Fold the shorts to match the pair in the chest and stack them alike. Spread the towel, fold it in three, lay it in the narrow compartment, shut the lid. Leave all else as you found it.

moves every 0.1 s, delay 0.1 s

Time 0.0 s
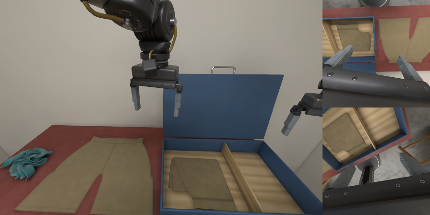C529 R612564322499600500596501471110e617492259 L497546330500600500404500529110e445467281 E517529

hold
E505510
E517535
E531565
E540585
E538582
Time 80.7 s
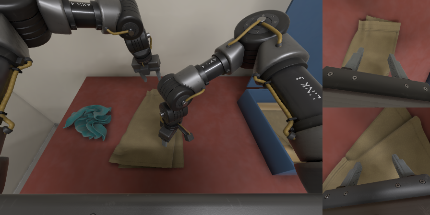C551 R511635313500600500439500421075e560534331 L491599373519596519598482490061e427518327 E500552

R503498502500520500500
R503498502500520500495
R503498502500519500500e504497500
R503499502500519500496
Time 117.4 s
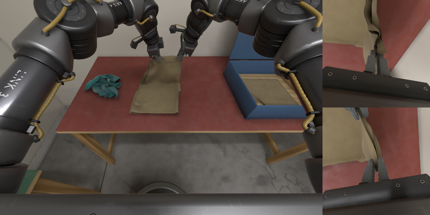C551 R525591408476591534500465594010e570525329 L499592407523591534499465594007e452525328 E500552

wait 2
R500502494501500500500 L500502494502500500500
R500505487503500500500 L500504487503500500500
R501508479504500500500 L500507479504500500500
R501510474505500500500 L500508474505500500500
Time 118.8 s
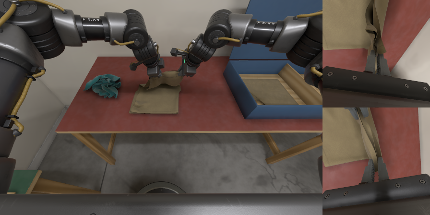C551 R525602386475584549499449586010e597532326 L499602385524584549499450586007e427527329 E500552

R501518477506500500500e511509497 L501519476506500500500e497508502
R502518477506500500500e509509498 L501519476506500500500e498509502
R502519477506500500500 L501519476506500500500
R502519477506500500500 L502518477507500500500
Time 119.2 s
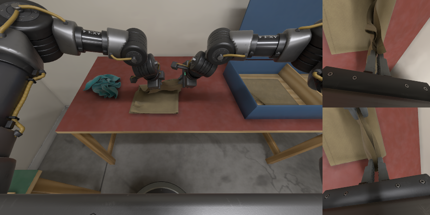C551 R526609378475580555499443582010e601536325 L500609376524580555499443582007e427530330 E500552

R502519477506500500500 L502519477507500500500
R501519478506500500500 L501519477506500500500
R501519478506500500500 L501519477506500501500
R501520478506500500500 L501520477506500501500
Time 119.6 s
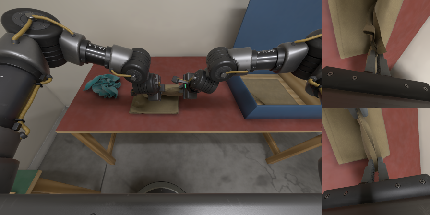C551 R526616369475575561499437577010e602542325 L500616367524575562499437577007e430535331 E500552

R501520478506500500500 L501520477506500501500
R501520478506500500500 L501520477506500500500
R500520477506500500500 L500520478506500500500e521515501
R500519478505500500500 L501520478506500500500e526516500
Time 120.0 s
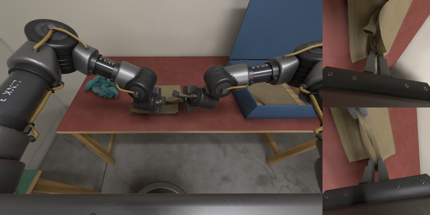C551 R527623361475570567499431572010e602550325 L501624359523570567499431572007e436541332 E500552

R501520477505500500500 L501519477506500500500e531517500
R502519478505500500500e497521500 L501519477505500500500e534517498
R502520477504500500500 L501519476505500500500e543514495
R501519478504500500500e497524499 L501519477504500501500e551510492
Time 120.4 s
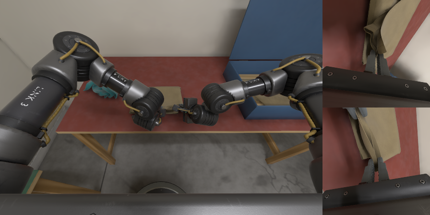C551 R527631353475565571499426567010e601558325 L501631350524565572499426568007e449547331 E500552

R501516481503500500500e501522497 L501515480504500501500e550506490
R501512485503500500500e502518497 L501512486e541505490
R501506493e504509497 Le524502493
R500503497 L500503497
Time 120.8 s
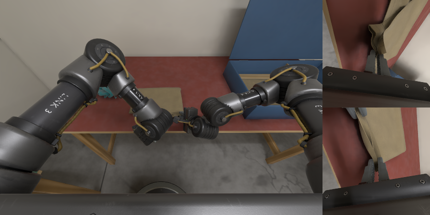C551 R527637346475563574499424565010e601565324 L501637343523563574500424565007e464549328 E500552

L499500500
hold
hold
R500500499500500500508 L500500498501500499503e507499498
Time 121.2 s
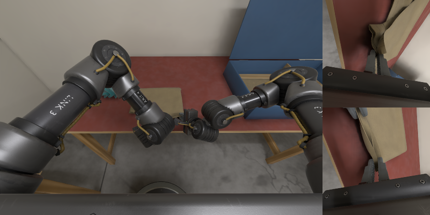C551 R527637346475562574499423564010e602565324 L501637343523563574500424565007e464549328 E500552

R500501498500500500510 L500500497501500499511e512497496
R501501497500500500508e498503499 Le512497496
R500500497500500500526e497507500 L501500498500500500518
R500499498e496507500 L500499498
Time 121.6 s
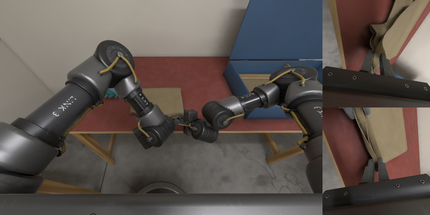C551 R527637345475562574499424564010e601566324 L501637343523562575499423564025e467548327 E500552

R500500497e494505501 L500499497500500500505
R500503491498499499500e480507506 L500499494499500500500e508497497
R499501489497499500506e463506510 L500500491498500500500e510495496
R495499488497499501500e442488518 L500499489497500500500e510493496
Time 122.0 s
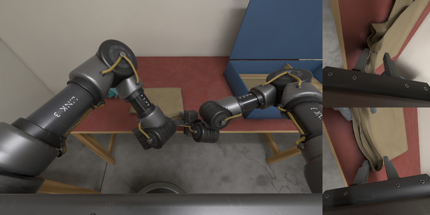C551 R527637343474564573499424566038e595568326 L501637341524563574499424565037e470547326 E500552

R496497491497500500500e429461521 L499499488497500500500e508493497
R500497493497501499500e434451517 L499498488496500500500e507492497
R504498493497501498500e452461510 L499499489496500500500e506491496
R505498492495502499500e482477503 L500498490495500500500e500489499
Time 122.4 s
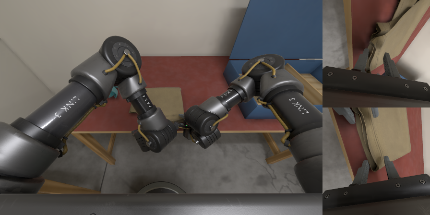C551 R527636339474566570499427568038e574555332 L501636337524566571499427568037e473544325 E500552

R503498492494501499500e505487500 L502498491494500500500
R502497492493501500500e518489499 L501497492493500500500
R500496493493500500500e520487498 L500497492493500500500
R499495493493500500500e516485498 L499495492493500500500
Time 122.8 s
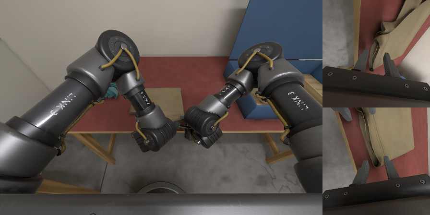C551 R528636336475571566499432573038e576550332 L501636333524571566499432573037e469541326 E500552

R499494493493500500500e514485498 L500494493493500500500
R500490494492500500500e519484497 L500490495492500500500
R502487496491500500500e526483496 L498488497491500500503
R504481499489500500500e533477493 L496481499490500500500
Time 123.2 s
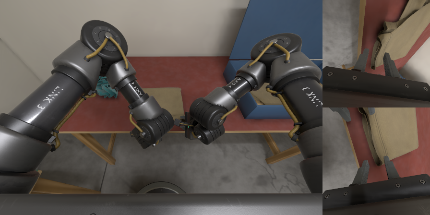C551 R528633334476577558499440580038e583544331 L501633331523577559499439579037e460536328 E500552

R505477500487499500503 L495477499487500499500
R506473501486500500500 L495473500486500499500
R506473501486500499504 L494472501485500500500
R507474504486500498500 L492473505486500501500
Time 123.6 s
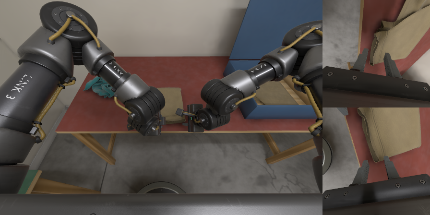C551 R530624334476586545499453588042e596533326 L500624331524585546498453588040e443527330 E500552

R509474508487500498500 L490474508487500502500
R511474514487501498500 L489474513487500502500
R511474519488501497500 L489474518488500502504
R512475523488501497503 L488475523488499502500e471484492
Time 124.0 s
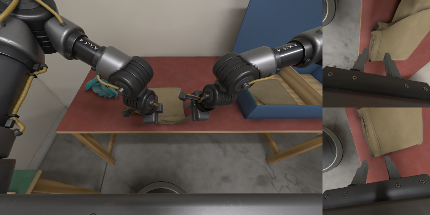C551 R533615337478593530499469595042e604525321 L496614335521593531499468595040e428520328 E500552

R512476527488501497500 L486476527488499502500e478485492
R512480526489501497500 L486479526489499502500
R510484522491501498500 L489484522492499502500
R507490514 L493491514495500501500
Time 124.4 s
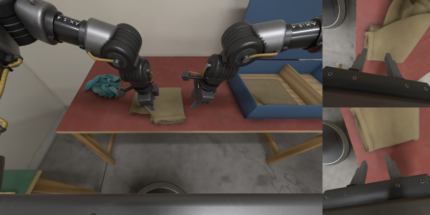C551 R537606347482597516499483599045e606520319 L491606344519597517499483598044e421515325 E500552

L497496506498500501500
hold
hold
L500499500
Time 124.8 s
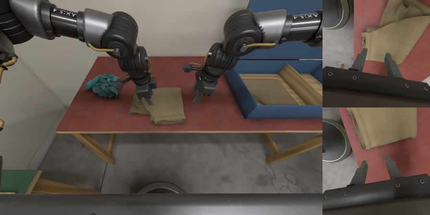C551 R539604349482597514499486599045e606519319 L490604346518597514499486599044e421515325 E500552

hold
B506500500
B519500500
L500501501 B536500500
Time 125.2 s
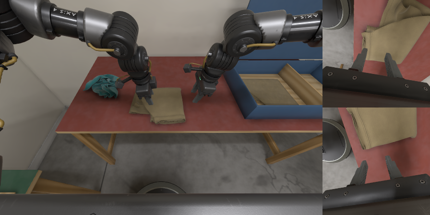C551 R539604350482597514499485599045e606519321 L490604347518597515499485599044e421515327 E500552

B549500500
B554500501
B551500501
B540500500
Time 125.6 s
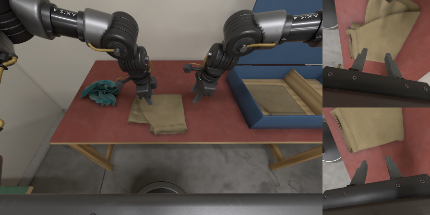C552 R539605349482597514499486599045e605519320 L490605346518597514499486599044e421515326 E500552

B523500500
hold
hold
hold
